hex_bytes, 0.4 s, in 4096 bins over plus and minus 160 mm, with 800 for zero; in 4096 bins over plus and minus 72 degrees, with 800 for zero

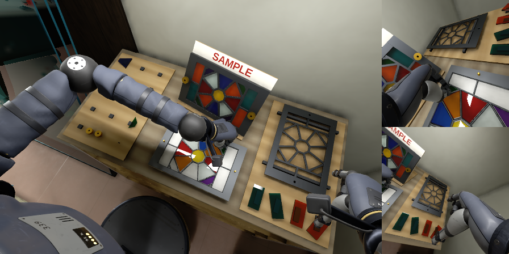R 278 459 47, 0 100 0, 54 0 84, 72, tips 15 -12 123, 15 106 124, 6 44 74, -10 40 66, -21 39 60. L 96 672 240, 2 100 -6, -90 -1 -43, 0, tips 15 -38 124, 16 -52 126, 6 -45 64, -10 -42 57, -22 -41 52. Base. Camera 708, -2 91 42, 100 3 0

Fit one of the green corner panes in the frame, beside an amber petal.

80080080080080080040E800800800800800800800800800800800800800800800800800800800800800F3E7F286A8187EF77281080080683680280783E80481483B800800800
